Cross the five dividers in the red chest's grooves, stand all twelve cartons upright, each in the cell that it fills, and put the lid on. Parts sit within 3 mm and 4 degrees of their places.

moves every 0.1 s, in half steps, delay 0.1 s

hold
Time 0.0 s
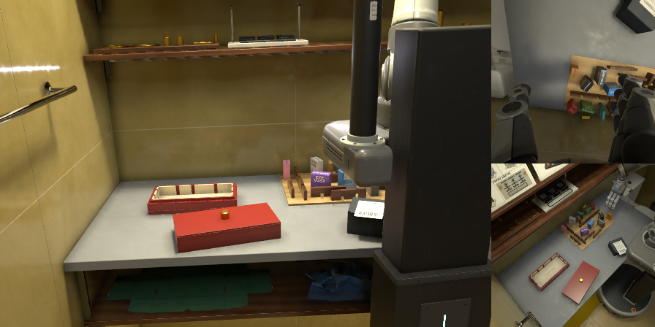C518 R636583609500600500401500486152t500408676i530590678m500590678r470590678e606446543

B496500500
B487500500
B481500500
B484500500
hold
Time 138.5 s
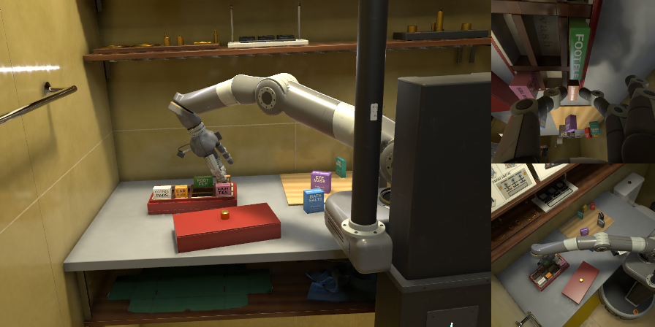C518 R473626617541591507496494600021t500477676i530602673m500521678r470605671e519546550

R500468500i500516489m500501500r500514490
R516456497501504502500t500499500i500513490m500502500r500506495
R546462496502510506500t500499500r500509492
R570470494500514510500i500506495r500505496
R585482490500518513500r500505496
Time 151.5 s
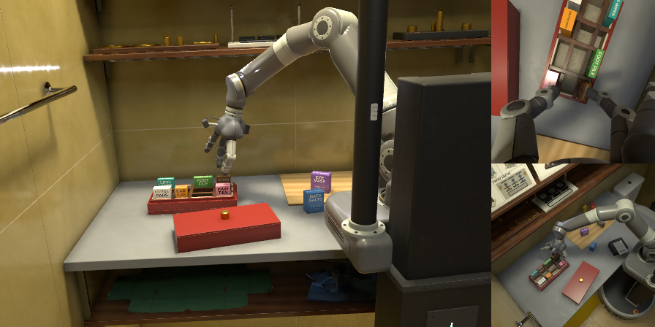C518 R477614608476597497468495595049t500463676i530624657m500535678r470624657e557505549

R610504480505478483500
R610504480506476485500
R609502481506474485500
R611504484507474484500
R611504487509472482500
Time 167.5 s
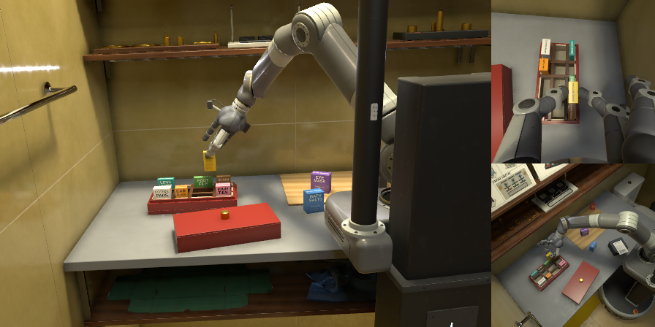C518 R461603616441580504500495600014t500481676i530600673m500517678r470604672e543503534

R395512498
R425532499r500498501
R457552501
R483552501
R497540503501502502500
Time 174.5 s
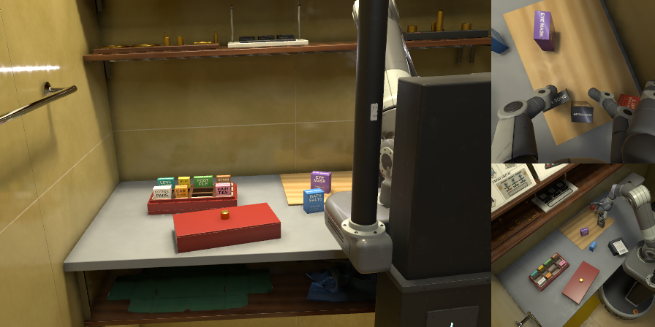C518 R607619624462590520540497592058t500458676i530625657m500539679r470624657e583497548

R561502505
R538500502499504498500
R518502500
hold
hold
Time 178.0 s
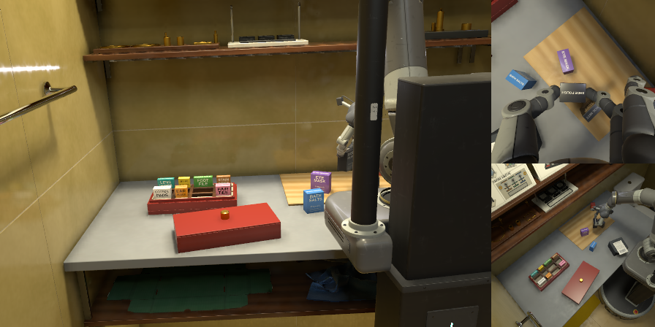C518 R578604610473591531568496573044t500465676i530605672m500532678r470601673e585482512

R414500477500520503500
R418498479500520503500
R419498483500520500500
R416498486500520500500
R413498488500522503500
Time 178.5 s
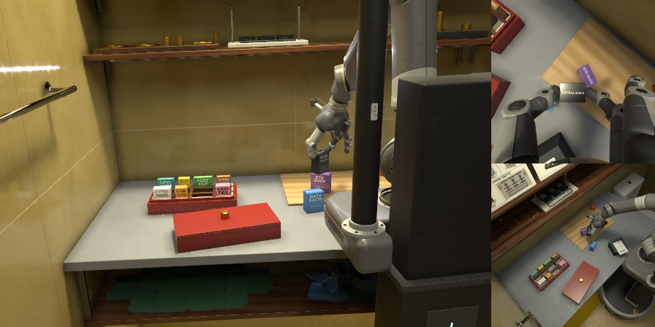C518 R556603604479591536581496558044t500465676i530605672m500532678r470601673e590480504

R410498491500524503500
R406498492501524502500
R398498495501524502500
R393498499501524502500e420514503
R393498502500524500500e408518501
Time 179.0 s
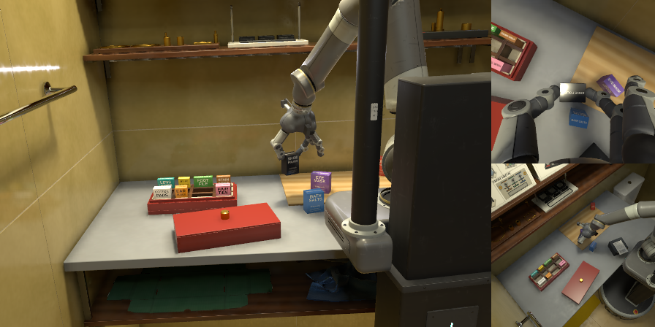C518 R529603603486590541592496539044t500465676i530605672m500532678r470601673e579481505

R389498503501524502500
R390498504501522502500
R394498506501520502500
R394498506501520502500
R393500505501520502500
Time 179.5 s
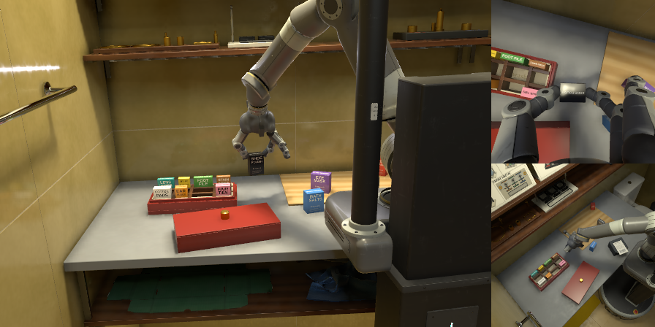C518 R500602605495590543598497519044t500465676i530605672m500532678r470601673e554488505

R393504505503520500500
R399510505503518500500
R427530505500512500500
R461550503500506500500
R490550503501502502500
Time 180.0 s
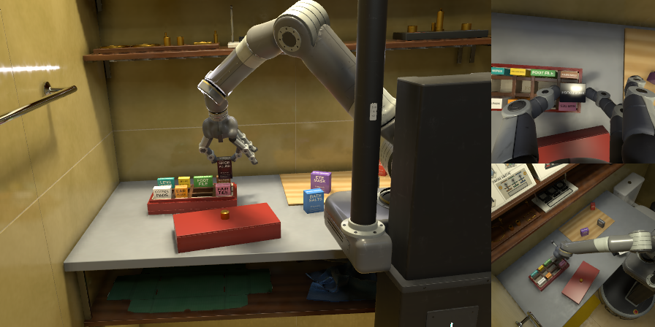C518 R475607606503590544600496503044t500465676i530605672m500532678r470601673e531502505

R500536500
R502518499
R502506499
hold
hold
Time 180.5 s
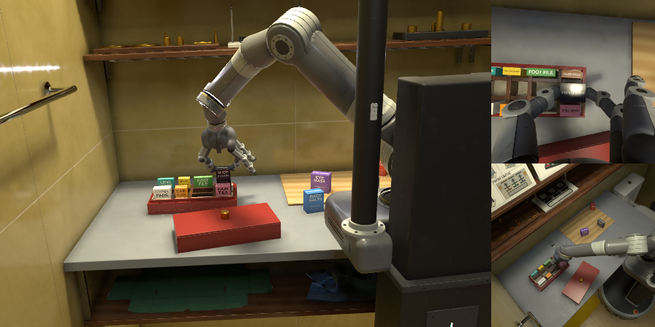C518 R474614606502590544600496502044t500465676i530605672m500532678r470601673e526506506

R498500501496502501500
R497504503491502502500
R498516504
R503526503
R502534499
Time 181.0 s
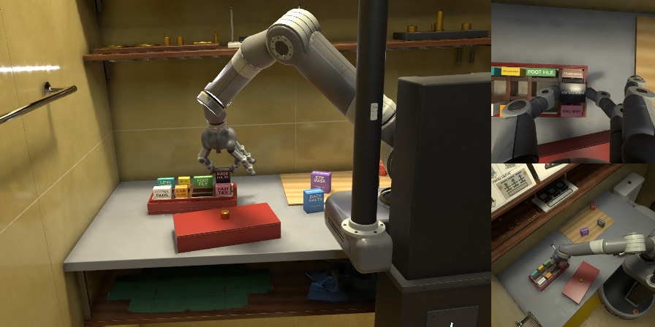C518 R474617607502591541600497502044t500465676i530605672m500532678r470601673e526507509

R502536499
R503532500
R500522500
R500510500
hold
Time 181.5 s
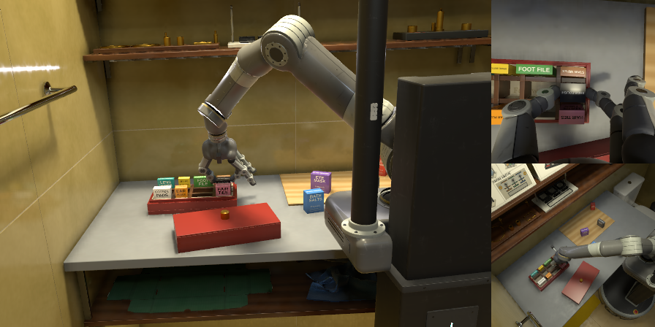C518 R474625606502591541600497502044t500465676i530605672m500532678r470601673e523510510

hold
hold
R500500500t500503499i500503498m500496499
R500502500t500501500i500501500m500499500
Rt500498500m500502500
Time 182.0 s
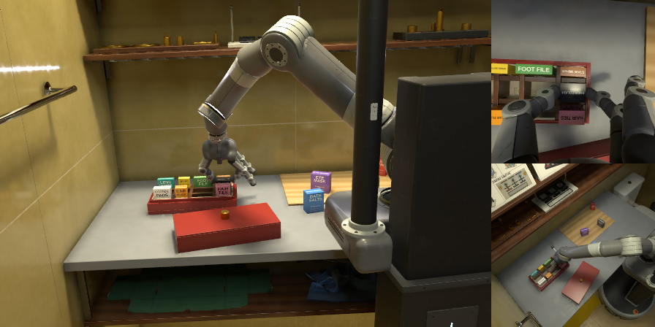C518 R474625607502591541600497502045t500464676i530604673m500532678r470601673e523510510

Rt500497500m500503500
Rt500496500m500504500
Rt500496500m500504500r500502499
Ri500509494r500511494
R500496500i500513491r500516490
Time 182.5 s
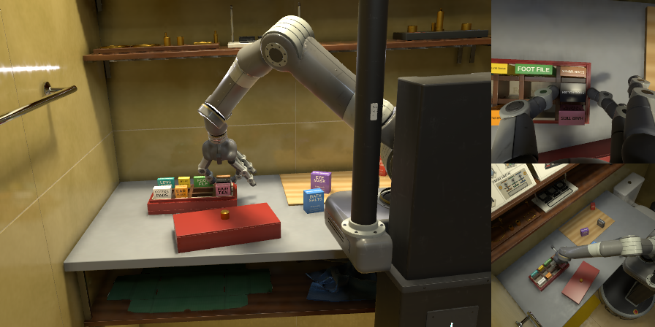C518 R474625607502591541600497502054t500461676i530605672m500537678r470602673e523511510

R500480500i500511492r500516489
R506462501t500501500i500513489m500499500r500515488
R530452509502504499500t500505499i500508493m500492498r500508493
R559452522502508499500t500503500i500508493m500497500r500506495
R582470531503512500500t500506499i500504496m500491498r500501500
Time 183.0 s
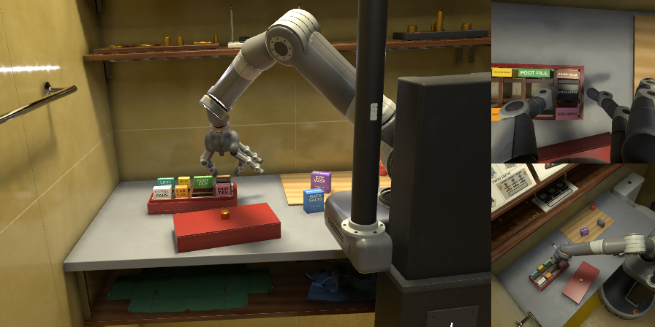C518 R478617608503591541600497500050t500462676i530619662m500534678r470622659e526507509

R596490535503514500500t500501500i500505496m500502501r500502498
R602502536504514499500i500505496
R602504536504514499500i500503497m500504501r500502498
R600504534504514499500i500503497r500503497
R599504536504514499500r500503497
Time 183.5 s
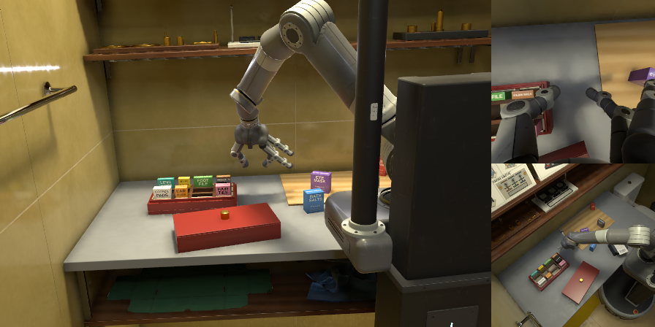C518 R505615617508590544599497487048t500464676i530623658m500535678r470621660e534501510

R600504537503514497500r500505496
R600504537503514497500t500499500r500503497
R600502537504514499500r500504496
R600504534504512499500
R602504536504514499500r500501499
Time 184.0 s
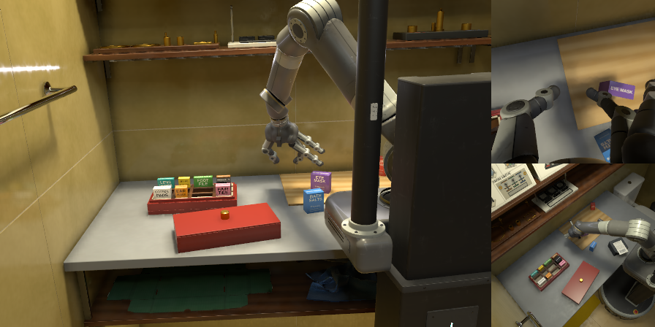C518 R532616627514588545597497475049t500463676i530624657m500535678r470624657e539498516

R600504537503514497500e518498532
R600504537505514496500e519500533
R602504536506514498500e518502535
R600502534504514499500
R599502536503512497500
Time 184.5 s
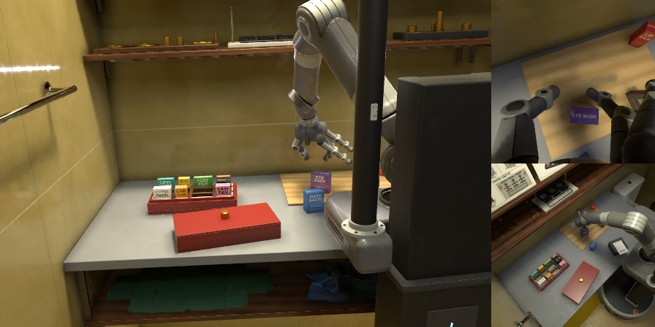C518 R561617637522586547593497462049t500463676i530624657m500535678r470625657e545498525

R600504537503512497500
R600504537504514499500
R599504536506514498500
R599504536505514496500
R599504536503514497500
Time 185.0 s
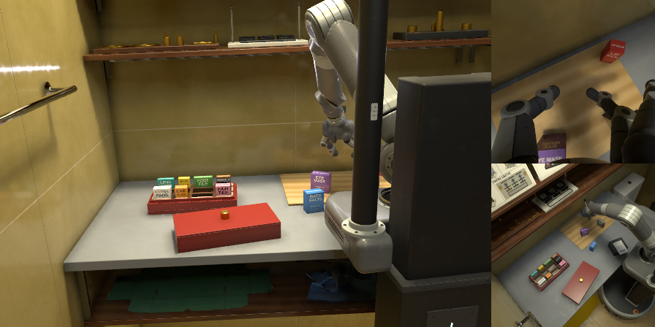C518 R588618646529584546587497451049t500463676i530624657m500535678r470625657e551500536

R600502537503514497500
R602504536503514497500
R596504535506512498500
R586502533506510498500
R574502527503510497500
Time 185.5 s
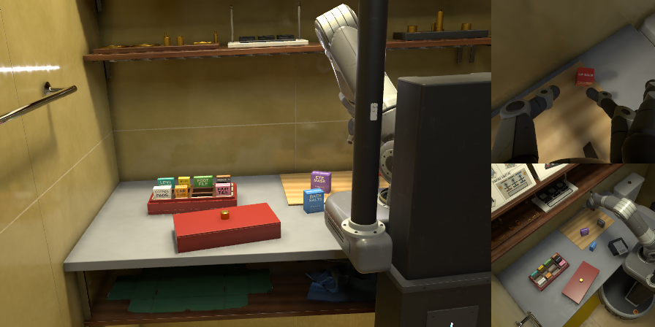C518 R613619655536582545581497441049t500463676i530624657m500535678r470625657e559505550

R554502518502508499500
R533502512502504499500
R517498505502502499500
R504498502
hold
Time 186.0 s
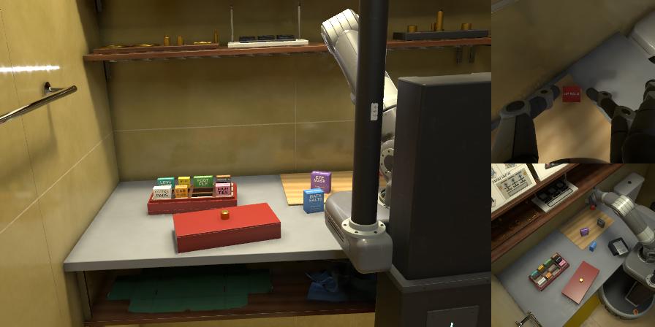C518 R627620660539581544577497436049t500463676i530624657m500535678r470625657e564508556

hold
R499512498
R499522498
R499532498
R500532500t500504500m500495500
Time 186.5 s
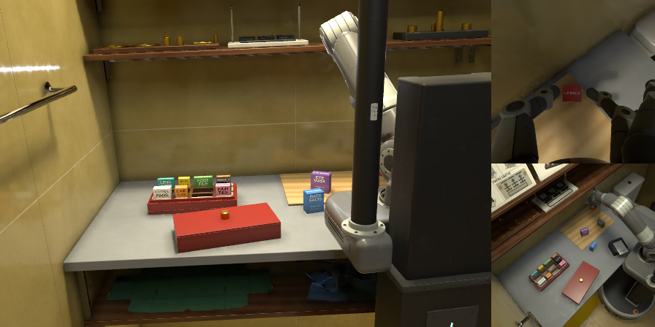C518 R626623660539581544577497436049t500463676i530624657m500535678r470625657e563509557

R500528500
R500520500t500505500m500495500
Rt500504500m500495500
R499502498t500504500m500495500
Rt500504500m500495500
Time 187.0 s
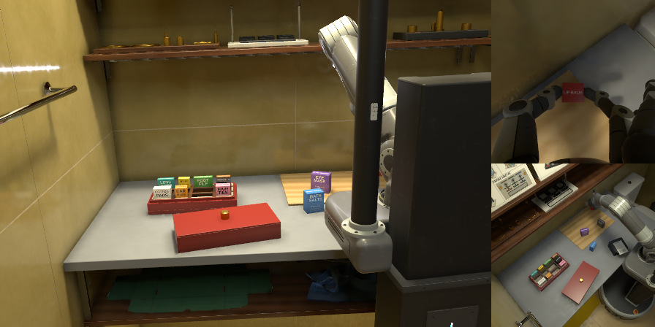C518 R626628660539581544577497436038t500468676i530624657m500529678r470625657e563512560

Rt500502500i500499501m500496499r500499501
Rt500504499i500493506m500492497r500494505
Rr500493506
Rt500506499i500492506m500491498r500492506
Ri500492506m500492498r500492506
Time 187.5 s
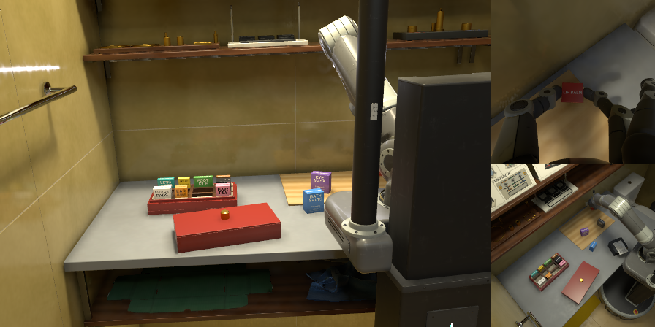C518 R626628660539581544577497436036t500469676i530619662m500527678r470619661e563512560

R500490500i500492506r500492506e506494495
R500476500i500492505r500492505e506486488
R487460497500498500500i500492505r500492505e497478477
R463452489500496500500i500493504r500492505e484472461
R437452479500494500500i500492504r500493504e470470450
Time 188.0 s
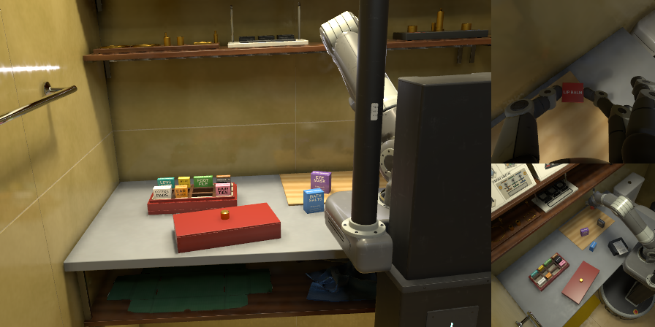C518 R624622659539581544578497437035t500469676i530607670m500528678r470608669e563509557

R416460473500492500500r500494504e459474443
R405468472499490498500e455478441
R401476470499490498500
R401478470500490500500
R401476470500490500500
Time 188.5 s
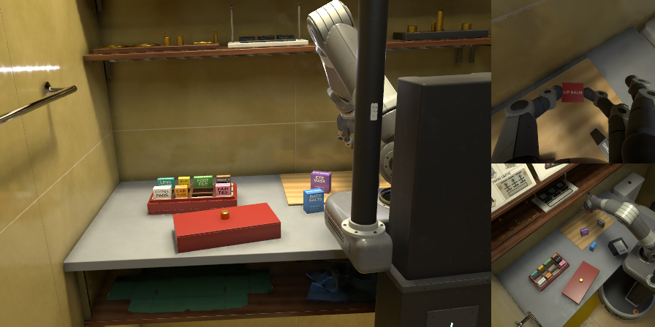C518 R600613652535581547583497444035t500469676i530600673m500528678r470601674e553502542

R402478469500488500500
R399478468500488500500
R401478470500490500500
R401476470500490500500
R401478470499490498500e482494450
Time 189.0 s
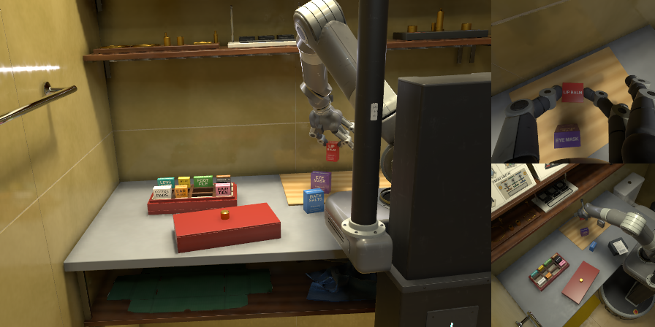C518 R572606644530580551588497453035t500469676i530600673m500528678r470601674e543499526

R401478470499490498500e486494455
R401480470498490501500e482498456
R399488468498488501500e479504458
R398494470500488500500e478508464
R398496470500490500500
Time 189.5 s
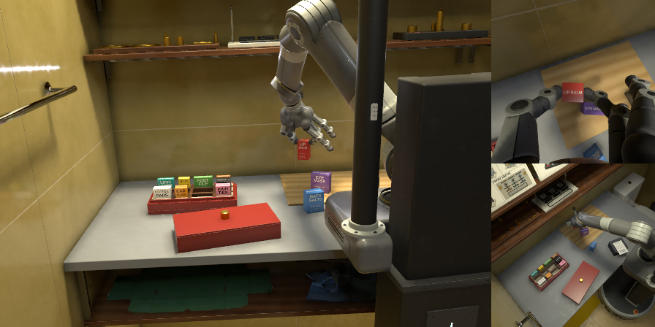C518 R544601635525581554593497463035t500469676i530600673m500528678r470601674e537499513

R399498468500490500500
R399498468500488500500
R398498470500488500500
R398496470498488501500
R398498470498488501500
